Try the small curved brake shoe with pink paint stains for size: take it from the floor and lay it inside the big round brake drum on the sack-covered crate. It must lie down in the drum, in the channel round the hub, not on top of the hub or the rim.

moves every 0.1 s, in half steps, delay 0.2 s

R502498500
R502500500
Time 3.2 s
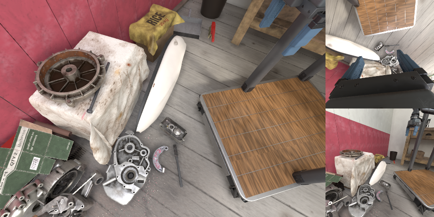C561 R569560334499600500525500403094e639516279

R500506500e500510500
R500516502e500522500
R500526502e500532500
R502534500e500538500
R502544500e500542500
R502550500e502542500
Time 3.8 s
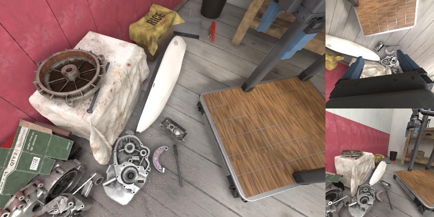C561 R569564334499600500525500403094e639520279

R500548500e502542500
R500546500e500542500
R500542502e500542500
R502538502e500542500
R502538500e500542500
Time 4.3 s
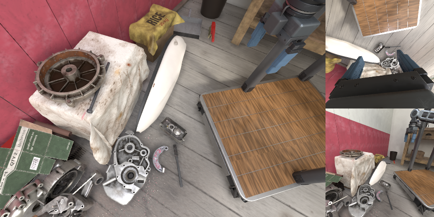C561 R569575334500600500525500403094e639531279

R502540500e500542500
R500540500e500542500
R500538500e500542500
R500540500e500542500
R502538502e500542500
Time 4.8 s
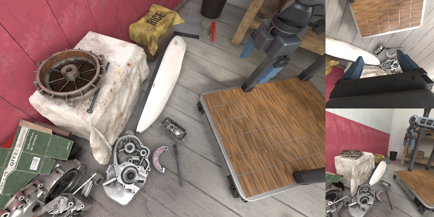C561 R569587334500600500525500403094e639542279

R502540502e500542500
R502538500e500542500
R500540500e500544500
R500542500e500544500
R500542500e500544500
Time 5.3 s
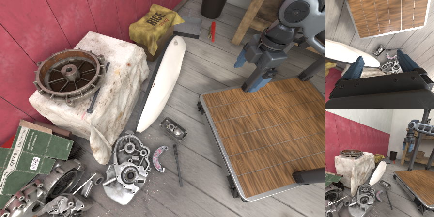C561 R569598334499600500525500403094e639553279

R502540500e500544500
R502540500e500544500
R500540502e500544500
R500540502e500542500
R500540500e500542500
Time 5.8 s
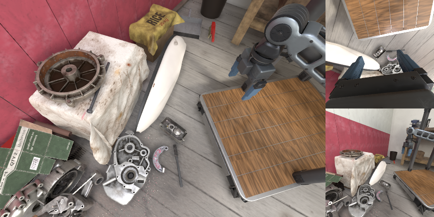C561 R569609334499600500525500403094e639565279

R502540500e500542500
R502534500e500542500
R500528500e498544500
R500518500e498534500
R500508502e498518500
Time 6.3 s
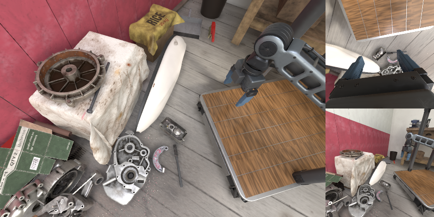C561 R569621334499600500525500403094e639576279

hold
hold
hold
R500502498500502500460
R490510495498508500460
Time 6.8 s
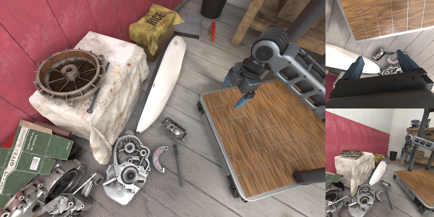C561 R569624335499600500525500403094e639580279

R481520490496514498460
R471528488494520498500
R467534485494526498500
R465536485492532495463
R465536485492536495500
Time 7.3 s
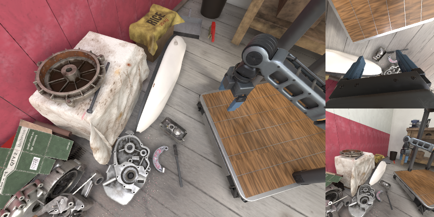C561 R565629332501600497513497401084e635582279

R467534485492536495500
R469534486492536495500
R469530486492536497500e459510491
R471530486490536497500
R473528486490536495500
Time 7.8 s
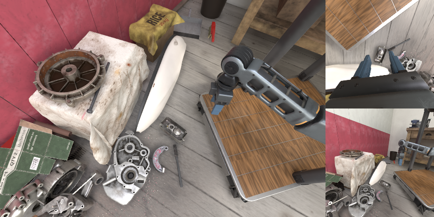C561 R557638329503599490484491402052e625586279

R473526488492536495500
R473526488492538495500
R475526488492538497500
R475526488492536497500
R475526486492536495500e469502491
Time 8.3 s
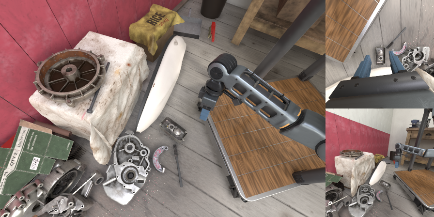C561 R548647325503598480449485416052e615589277

R475524488490536495500e467502491
R475524488492536495500e469502491
R475524490492536497500
R477524490492536497500
R477524488492536495500
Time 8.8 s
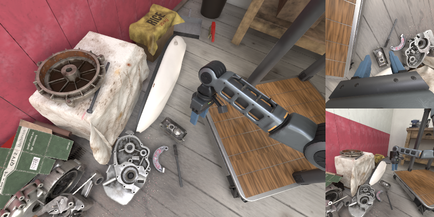C561 R541654322499596473423482438052e607589275

R475524488492538495500
R475524490492538495500
R475524490492536497500
R475526488492536497500e471496490
R475526488490536495500e469496489
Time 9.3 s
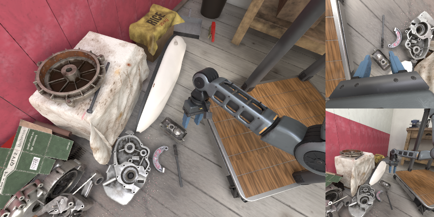C561 R536660319494594468408482466052e601590274

R475526490492536495500
R475526490492536495500
R475526488492536495500
R475526488492536497500
R473528488492536497500
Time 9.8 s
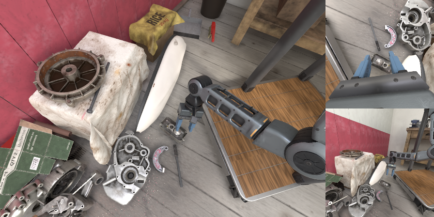C561 R528669316486592463401486502052e593589272

R473530488492538495500
R473532488492538495500e467494491
R473534488492536495500e465492491
R471536488492536495500
R469538487492536495500
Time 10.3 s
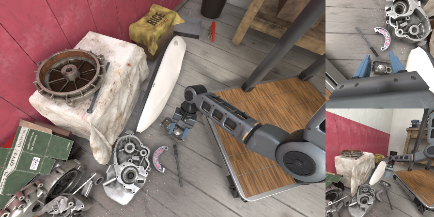C561 R521678313477590463407491536052e586588270

R467542487492536497500
R465548485492536497500
R465554483494530498500
R467558481496520498500
R471554484498510498500e476508530
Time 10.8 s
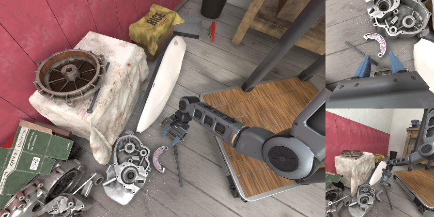C561 R512690309469588465423499564052e578587271

R477548486500504500500e480510530
R485538491e486508527
R493526493
R496510496
hold
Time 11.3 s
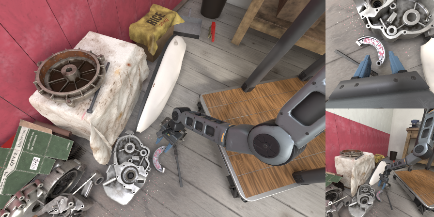C561 R506704305467588466428500569052e572589279

hold
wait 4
R500494500
hold
hold
hold
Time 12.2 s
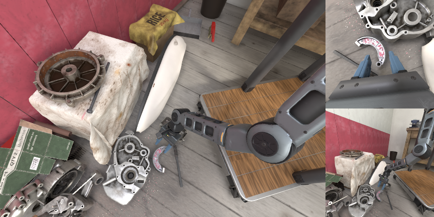C561 R506704305467588466428500569052e571590280

R498514502
R494530502500498500500
R490538499
R487538493
R487536489
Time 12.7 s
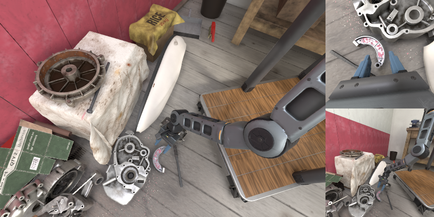C561 R505708305468588466428500569052e571591284

R489530489
R491524489
R493520491
R493514493
R494508496
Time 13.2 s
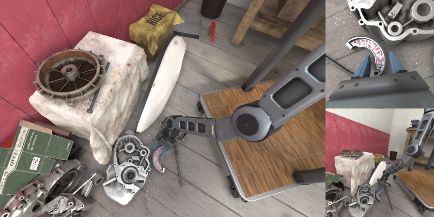C561 R502718303468588466427500569052e566593294

R498502498
hold
hold
R498498500500500500460
R498500498500500500460
R498500498500500500460
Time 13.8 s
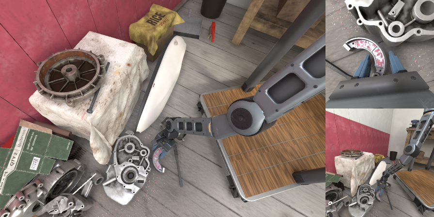C561 R501720302468588466427500569052e563592298

hold
hold
R500496500500500500460
R500498500500500500464
R500494500
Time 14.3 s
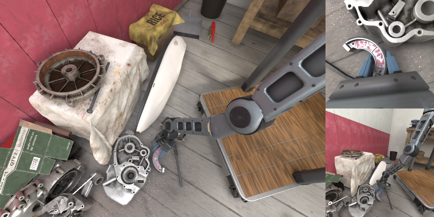C561 R501720302468588466427500569036e562592299

R502482502
R504466504
R507448509
R511434515
R520420526
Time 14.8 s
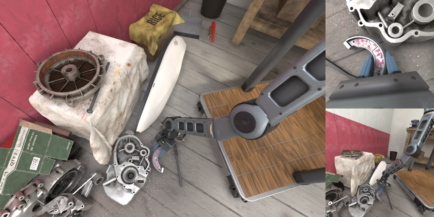C561 R501717302468588466427500569035e565592294

R527410534
R535408545
R538408551e517486459
R537410559e510490473
R537414563e507496485
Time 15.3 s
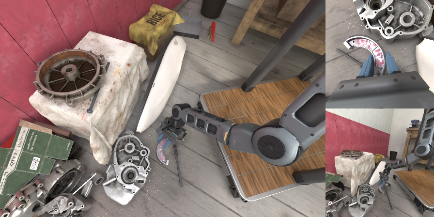C561 R506699308468588466427500569035e575590278

R537418569e506500498
R534418571498504500500
R530420577498506500500
R528422578500506500500
R524422582500508500500
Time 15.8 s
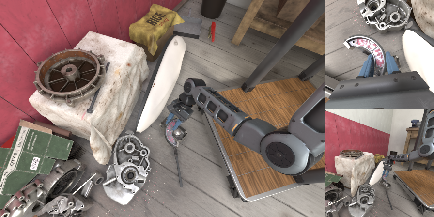C561 R517675326467588466428500569035e578588274

R517424584498510500500e491516541
R507424585498510500500
R499424584500510500500
R489422583500510502500
R478422580500510502500
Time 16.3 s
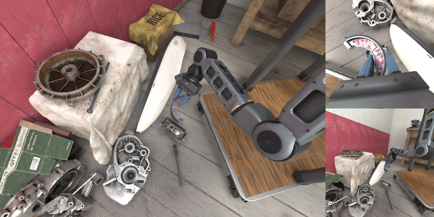C561 R522655347465588469434501575035e577592283

R466420574500510502500
R458418569500512502500e518518598
R451414560500512502500e531514613
R444414552500512502500
R436416543500512502500
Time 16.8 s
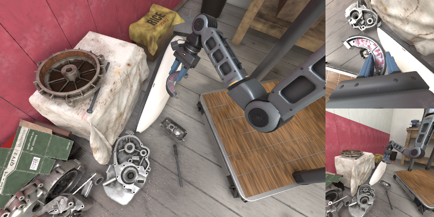C561 R515635367463588472441500581035e580597306

R431418535500512502500
R422418526500512502500
R414420519500510504500
R407428511500510504500
R401436504500512504500e449454590
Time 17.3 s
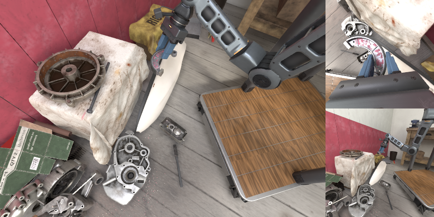C561 R501616377461589476449501586035e592594345

R396444498500512504500e440454577
R394452494500510504500e431454561
R391462485500508504500e422456546
R389470483500508504500e419456534
R389478479500508502500e416458523
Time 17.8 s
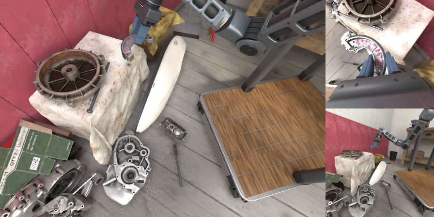C561 R473600378459589480458501591035e578582369

R389484477500508502500e413456515
R390490475e413456505
R390494473502504504500e414454497
R390500469e412452491
R392504469e411450483
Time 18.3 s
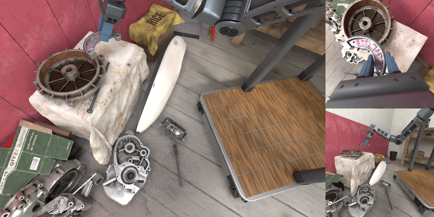C561 R445595373458589482464501593035e555570376

R400506470e414452475
R410506471e422454472
R424506476
R437504481500500502500
R453504484
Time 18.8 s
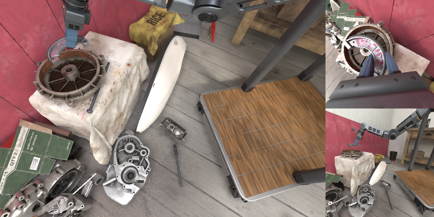C561 R418598366457589483465500594035e533557371

R465502487
R481500492
hold
hold
hold
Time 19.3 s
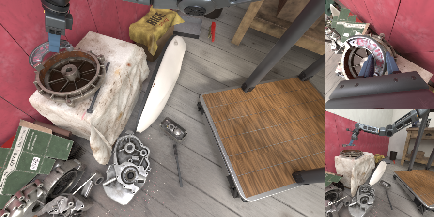C561 R407599363457589483465500594035e522549365

R510512503
R518528505498500500500
R518538505
R512540503498500500500
R508542501
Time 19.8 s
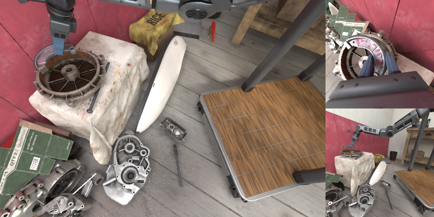C561 R409603363457588483465501594035e523552365

R504538498
R502532498e498504496
R502528500e498500498
R502522502
R502516498
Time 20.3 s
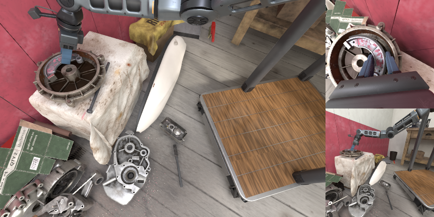C561 R410615363457589482465501594035e524555363

R502512500
R502506500
hold
hold
R502500500500500500510
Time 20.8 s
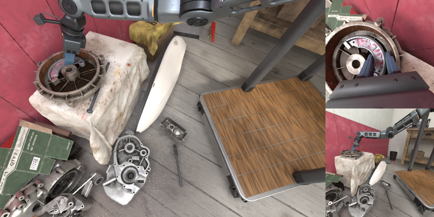C561 R410619364457588482465501594035e524555362

R502500500500500500507
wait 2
R500500498
hold
R502492500
R508482503
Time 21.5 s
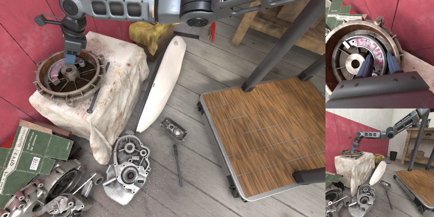C561 R410620364456588482465501594042e524555362

R514470505
R519454510
R525442512
R531428513
R535418513e529502534
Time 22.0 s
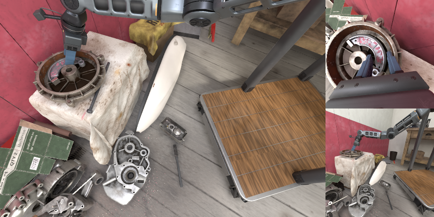C561 R412614365456588483465501594042e527557365

R533416515e525494536
R531422513
R525434508
R519444508
R513456507
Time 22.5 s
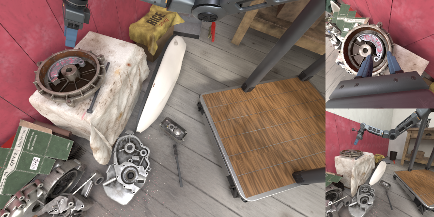C561 R421595368456588483465501594042e535557373

R510468503
R506482500
hold
R502496500
hold
